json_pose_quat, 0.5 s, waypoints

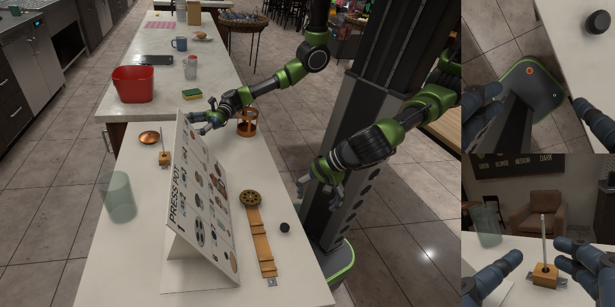R 537 -244 135, 99 -2 -14, -2 -100 2, 33, tips 0 -25 145, 12 25 146, -12 25 147. L 292 185 71, -1 1 -100, 65 -76 -1, 76, tips 0 47 145, 12 -46 147, -12 -46 146. Base. Camera 791 506 642, -40 -68 -62, -88 48 5
{"right": {"position": [0.537, -0.244, 0.135], "rotation": [0.014, 0.754, -0.002, 0.657], "gripper": 0.033, "thumb": [0.000, -0.025, 0.145], "index": [0.012, 0.025, 0.146], "middle": [-0.012, 0.025, 0.147]}, "left": {"position": [0.292, 0.185, 0.071], "rotation": [0.005, -0.937, -0.348, 0.001], "gripper": 0.076, "thumb": [0.000, 0.047, 0.145], "index": [0.012, -0.046, 0.147], "middle": [-0.012, -0.046, 0.146]}, "base": [0.000, 0.000, 0.000]}

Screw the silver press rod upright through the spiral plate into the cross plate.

{"right": {"position": [0.568, -0.240, 0.134], "rotation": [0.043, 0.736, -0.047, 0.674], "gripper": 0.019, "thumb": [0.000, -0.019, 0.145], "index": [0.012, 0.019, 0.146], "middle": [-0.012, 0.019, 0.146]}, "left": {"position": [0.229, 0.135, 0.071], "rotation": [0.006, -0.938, -0.348, 0.002], "gripper": 0.077, "index": [0.012, -0.047, 0.147], "middle": [-0.012, -0.046, 0.147]}}
